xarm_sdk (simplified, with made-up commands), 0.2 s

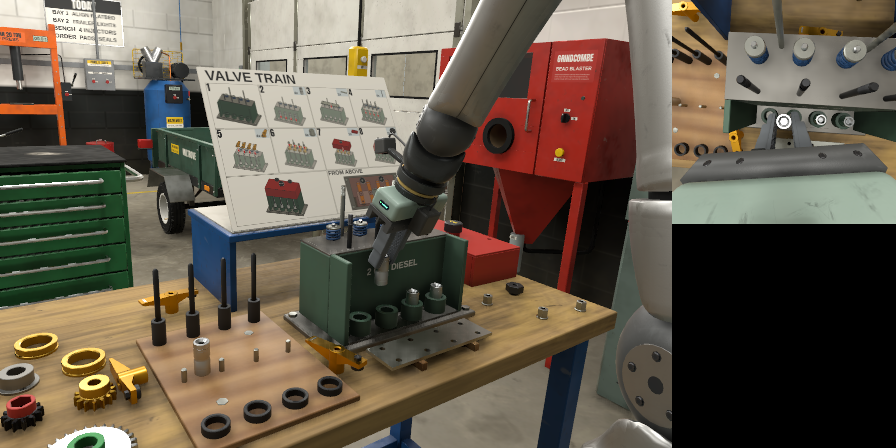R 501 -102 124, 42 6 -91, 15 -99 0, 20. Base. Camera -55 367 366, 80 -54 -26, -55 -83 4
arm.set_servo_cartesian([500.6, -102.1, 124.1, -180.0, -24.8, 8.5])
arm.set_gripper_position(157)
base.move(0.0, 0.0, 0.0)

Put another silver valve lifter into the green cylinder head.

arm.set_servo_cartesian([501.6, -118.2, 95.0, -179.9, -25.0, 9.7])
arm.set_gripper_position(4)
base.move(0.0, -0.1, 0.0)
